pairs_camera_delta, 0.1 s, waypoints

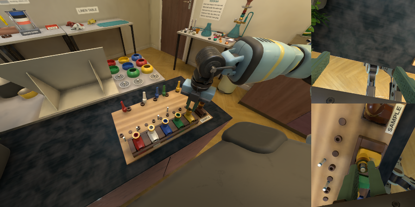R 157 17 463, -1 67 74, 85 39 -34, 17. L -376 108 179, 0 67 74, 88 -36 32, 110. Base. Head -29 48. Camera 467, 0 -67 -74

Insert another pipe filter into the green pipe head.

R: position x=-5 y=-16 z=-13 rotation rx=-0.3 ry=+0.4 rz=+0.1 | base forward=+0 left=+0 turn_left=+0.0 | head pan=+0.6 tilt=-0.1
